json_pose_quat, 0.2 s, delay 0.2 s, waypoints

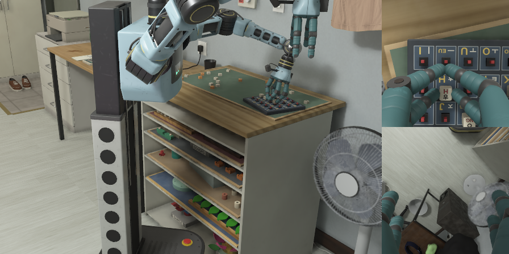R 493 -240 397, 0 0 -100, 0 100 0, 112, tips 19 -66 131, 19 66 131, -19 66 131, -19 -66 131. L 458 341 56, -29 -18 -94, -54 84 0, 0, tips 19 6 130, 19 -7 130, -19 -14 131, -19 16 131. Base. Camera 377 -1387 636, -14 91 -39, 99 15 1
{"right": {"position": [0.493, -0.240, 0.397], "rotation": [0.001, 0.000, -1.000, 0.000], "gripper": 0.112, "thumb": [0.019, -0.066, 0.131], "index": [0.019, 0.066, 0.131], "middle": [-0.019, 0.066, 0.131], "ring": [-0.019, -0.066, 0.131]}, "left": {"position": [0.458, 0.341, 0.056], "rotation": [0.166, 0.276, -0.945, 0.048], "gripper": 0.000, "thumb": [0.019, 0.006, 0.130], "index": [0.019, -0.007, 0.130], "middle": [-0.019, -0.014, 0.131], "ring": [-0.019, 0.016, 0.131]}, "base": [0.000, 0.000, 0.000]}

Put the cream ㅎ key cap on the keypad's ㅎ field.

{"right": {"rotation": [0.000, 0.000, -1.000, 0.000]}, "left": {"position": [0.457, 0.341, 0.052], "rotation": [0.164, 0.272, -0.947, 0.047], "thumb": [0.019, 0.005, 0.130], "index": [0.019, -0.005, 0.129], "middle": [-0.019, -0.009, 0.129], "ring": [-0.019, 0.010, 0.129]}}
